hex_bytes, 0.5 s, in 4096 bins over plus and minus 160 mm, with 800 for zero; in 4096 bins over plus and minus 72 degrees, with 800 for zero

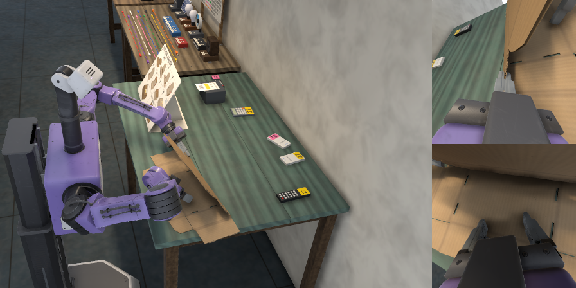R -56 1208 1311, 42 76 49, 76 0 -65, 80. L -45 1188 1536, 61 53 -60, -78 54 -31, 2. Base. Camera 1229, 4 59 81, 100 -7 0

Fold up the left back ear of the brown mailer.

8008008008008008002627EB75F8027207E249BFFF800800800
